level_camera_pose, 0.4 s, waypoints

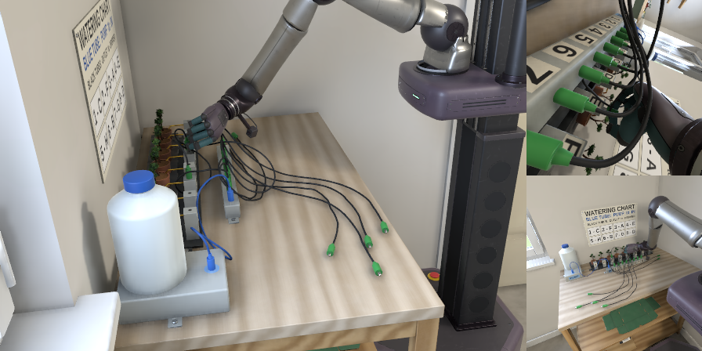R -228 539 1290, -92 35 -16, 17 0 -99, 2, tips 18 34 106, 19 57 109, 7 46 62, -10 43 56, -22 42 51. Base. Camera 1493, -2 44 90, 100 5 0
R443635573408535484517500401002t500500500i500500500m500500500r500500500l500500500 B500500500

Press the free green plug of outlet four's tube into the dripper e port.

R443636573408535485516500401000t501514493i502485491
